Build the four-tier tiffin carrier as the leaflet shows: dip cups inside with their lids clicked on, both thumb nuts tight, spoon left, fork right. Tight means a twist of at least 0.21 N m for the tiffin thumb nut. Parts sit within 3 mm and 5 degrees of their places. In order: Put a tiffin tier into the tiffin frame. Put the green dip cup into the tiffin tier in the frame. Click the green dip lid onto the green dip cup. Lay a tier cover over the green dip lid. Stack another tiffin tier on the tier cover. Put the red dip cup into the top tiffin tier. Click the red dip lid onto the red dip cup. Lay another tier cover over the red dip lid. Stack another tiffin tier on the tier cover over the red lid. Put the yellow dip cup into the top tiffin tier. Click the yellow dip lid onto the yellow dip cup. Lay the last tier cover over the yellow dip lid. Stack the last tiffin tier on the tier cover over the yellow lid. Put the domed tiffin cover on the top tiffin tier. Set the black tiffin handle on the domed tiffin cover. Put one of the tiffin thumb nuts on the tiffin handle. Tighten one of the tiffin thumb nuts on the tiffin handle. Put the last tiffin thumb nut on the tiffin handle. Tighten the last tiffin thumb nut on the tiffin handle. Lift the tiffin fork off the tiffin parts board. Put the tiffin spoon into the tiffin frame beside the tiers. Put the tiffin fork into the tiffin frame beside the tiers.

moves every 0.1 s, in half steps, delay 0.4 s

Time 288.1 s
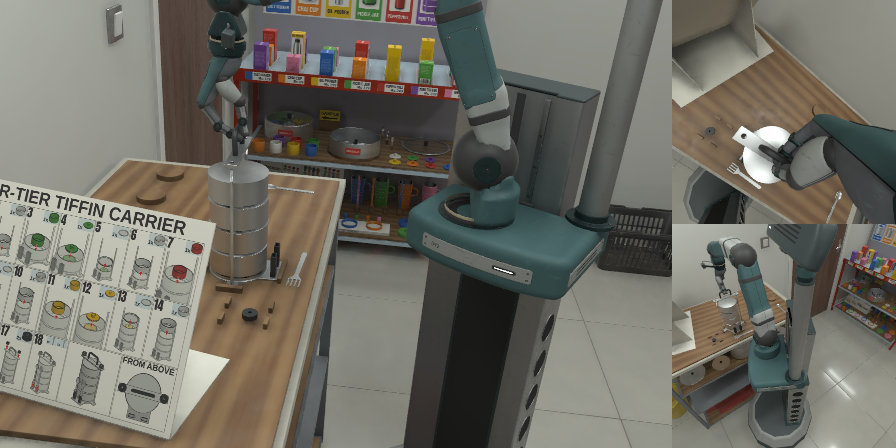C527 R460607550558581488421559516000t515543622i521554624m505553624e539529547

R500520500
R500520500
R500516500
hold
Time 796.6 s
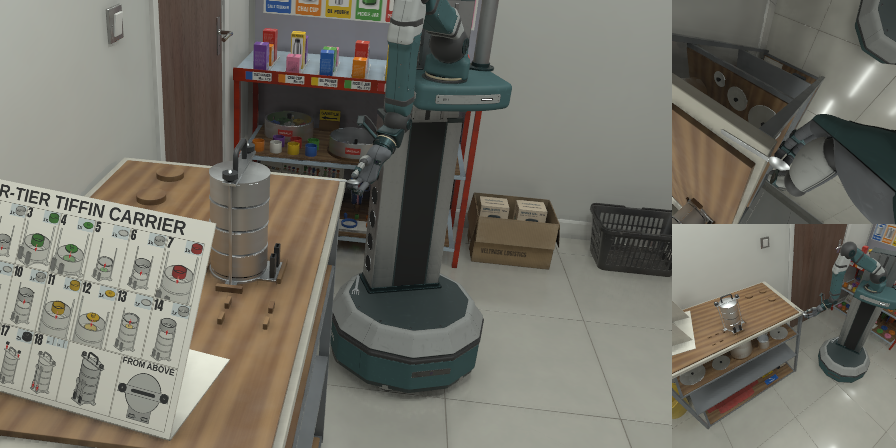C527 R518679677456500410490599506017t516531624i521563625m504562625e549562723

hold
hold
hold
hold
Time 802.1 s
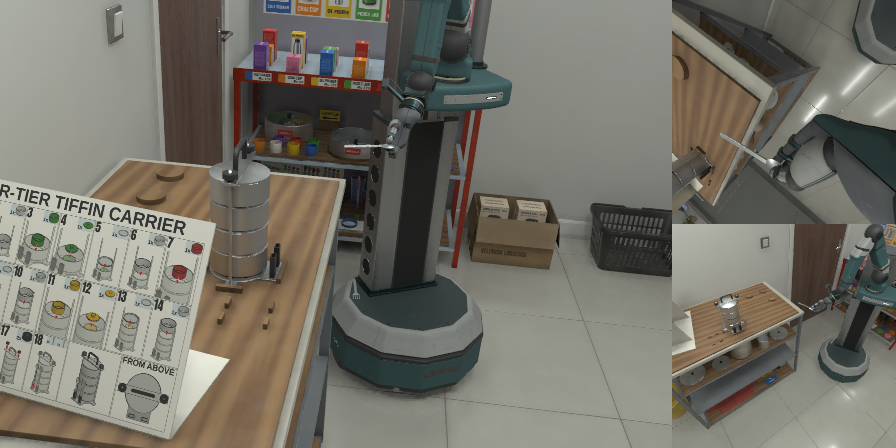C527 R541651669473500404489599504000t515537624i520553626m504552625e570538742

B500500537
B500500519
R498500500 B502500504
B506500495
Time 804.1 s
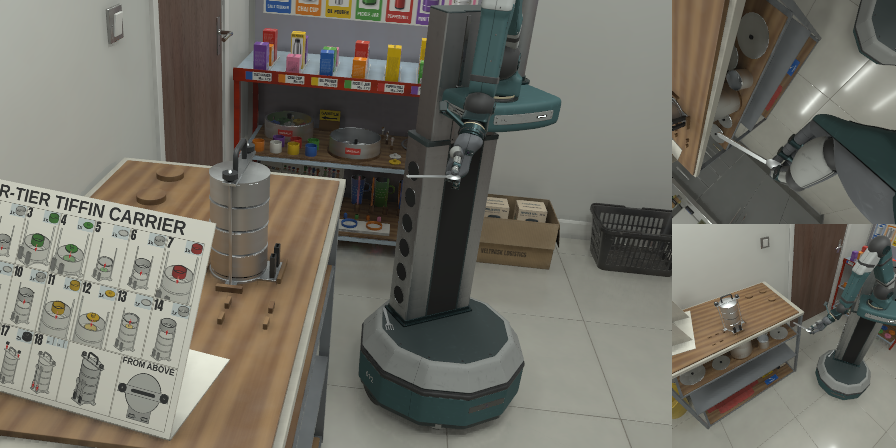C527 R571651622475500403488599503000t514538624i520553625m504552626e600538699

B577497454
B577496454
B577497455
B576497457
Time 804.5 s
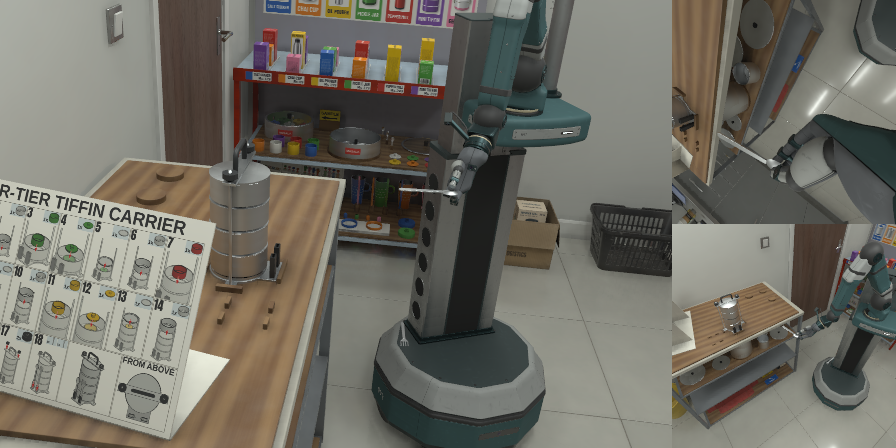C527 R565651597461500408489599505000t514538624i520553625m504552626e605538665

B574497457
B571497457
B568497461
Rm501495498 B565497462
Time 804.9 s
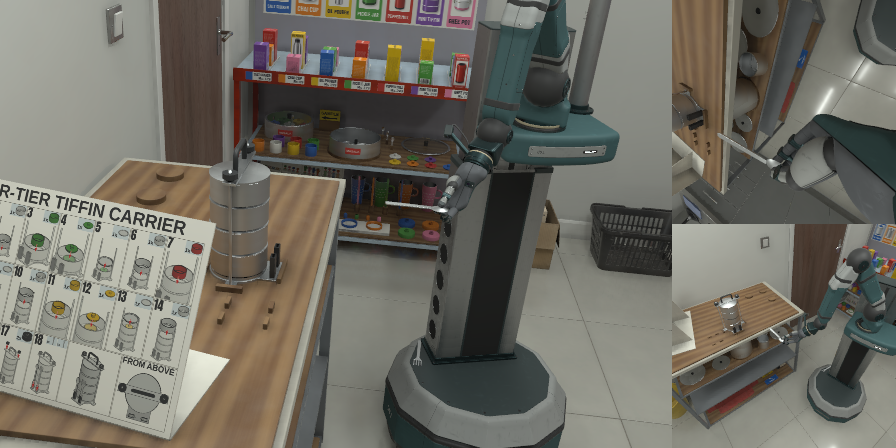C527 R557651574449500414490599506000t514538624i520553625m504552626e605538637

B562497464
R500500500 B557498468
B552498471
B546498474
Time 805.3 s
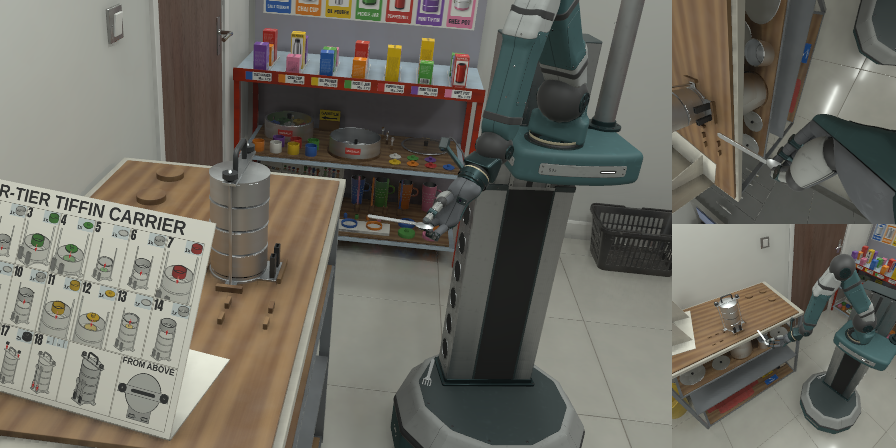C527 R548651558440500420490599507000t514538624i520553625m504552626e603538618

B541499476
B536499481
B530499483
R502498500 B524499486
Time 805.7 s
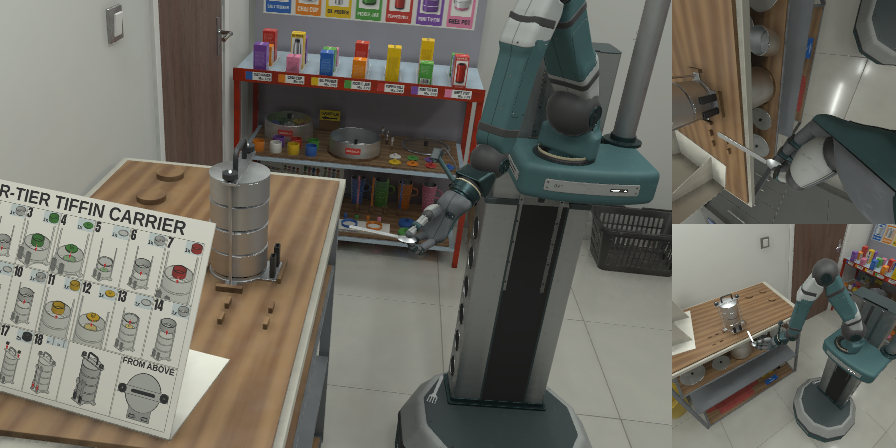C527 R538651543433500426491599508000t514538624i520553625m505552626e599538597

B517499491
B510499494
hold
R500500502 B501499493
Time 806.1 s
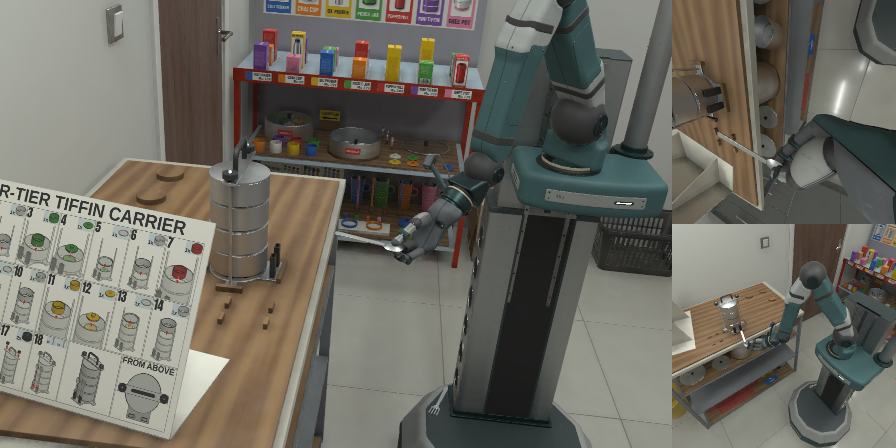C527 R532651534429500430492599509000t514538624i520553625m505552626e595538584

B500499484
B500499473
B499499464
R500500502 B500499455
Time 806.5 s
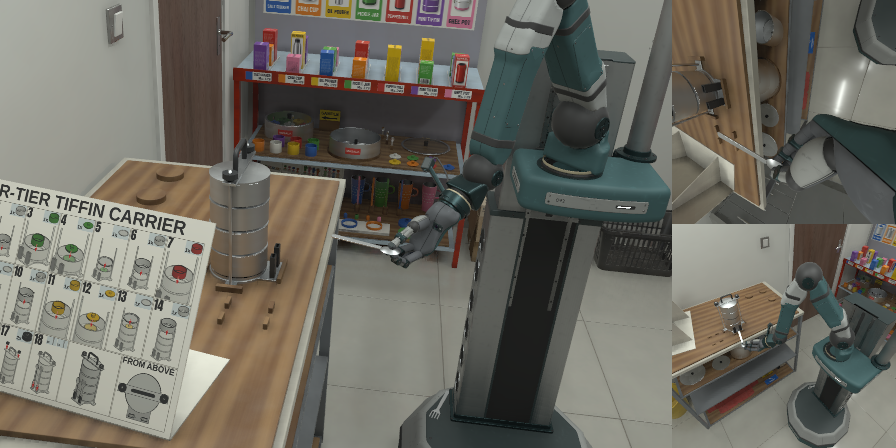C527 R531651532428500430492599509000t514538624i520553625m505552626e594538580

R500500502 B500499447
B500499440
R500500502 B499499435
B500499429
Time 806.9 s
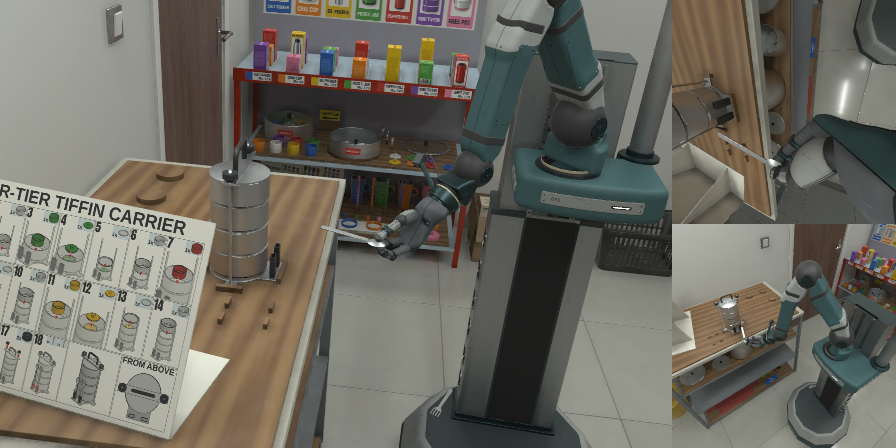C527 R524651540423500436492599509000t514538624i520553625m505552626e591538582

B500499422
R498500500 B500499419
B499499416
B499499415
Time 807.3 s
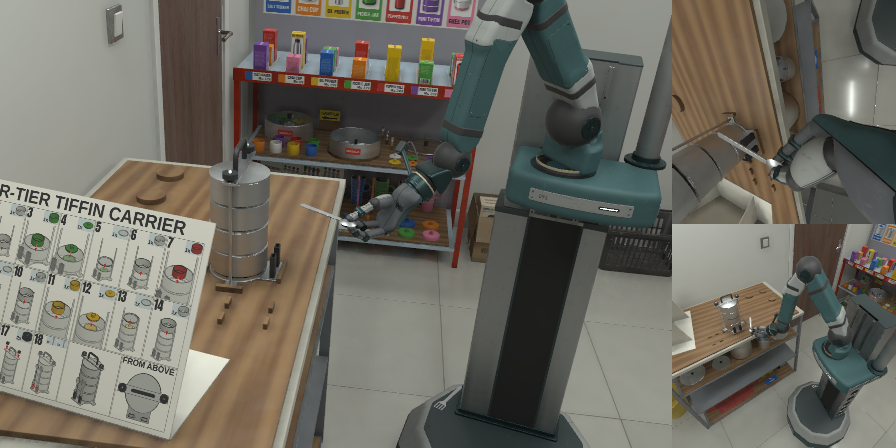C527 R511651561413500451494599511000t514538624i520553625m505552626e585538589

B499499413
B499499414
B499499417
B499499419
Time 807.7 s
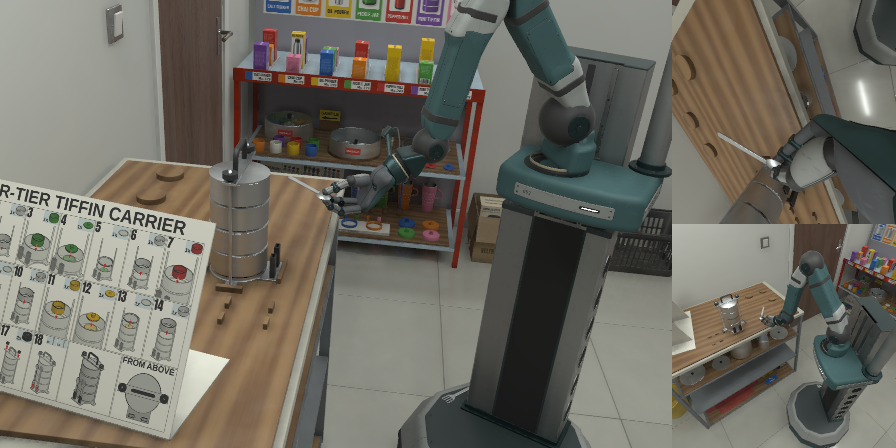C527 R499651590404500473497599512000t514538624i520553625m505552626e578538601

B499499423
B499499428
B499499435
B499499441
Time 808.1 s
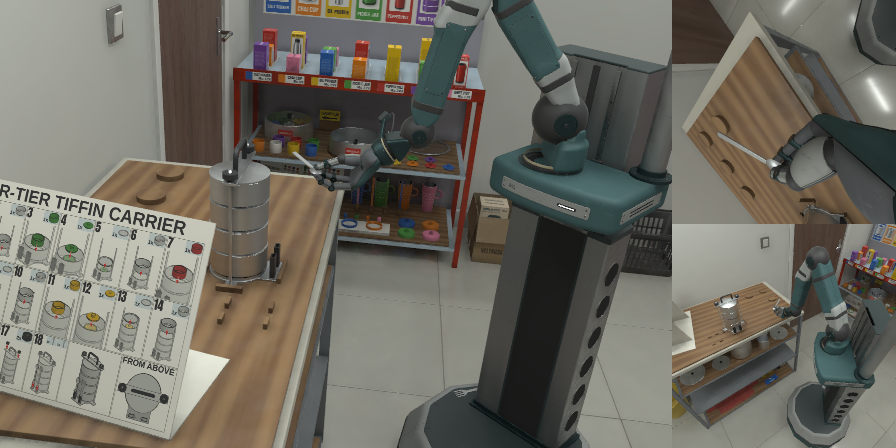C527 R495651627400500500500599512000t514538624i520553625m505552626e573538618

B499499450
R500500500 B499499458
B499499467
B499499476
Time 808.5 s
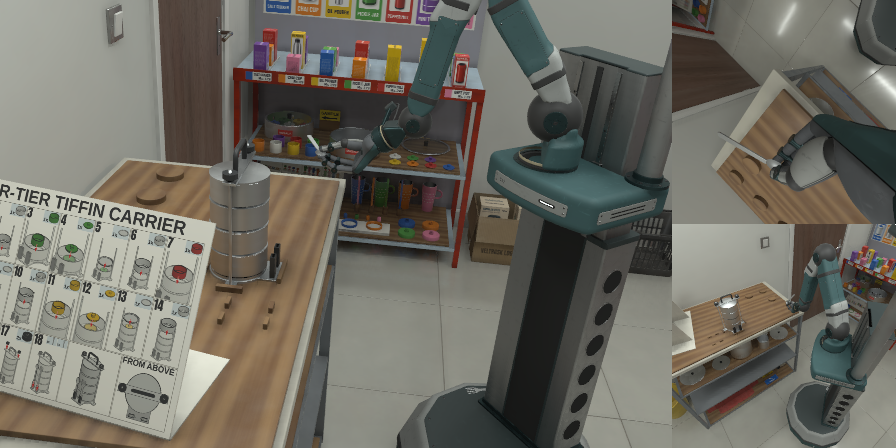C527 R498651651401500517502599512000t514538624i520553625m505552626e573538627

R500498498 B499499486
hold
R500500498
hold
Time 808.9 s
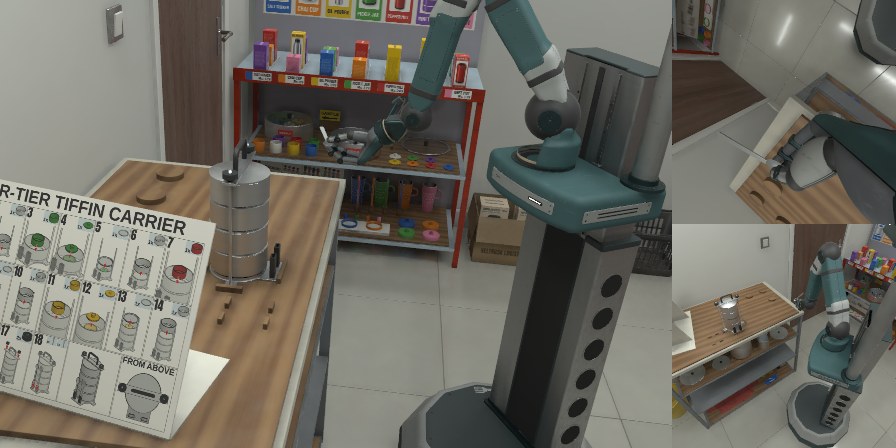C527 R502651667404500529504599512000t514538624i520553625m505552626e574538635

hold
hold
R513492525500506500500 B500500500
R526482553500514500500
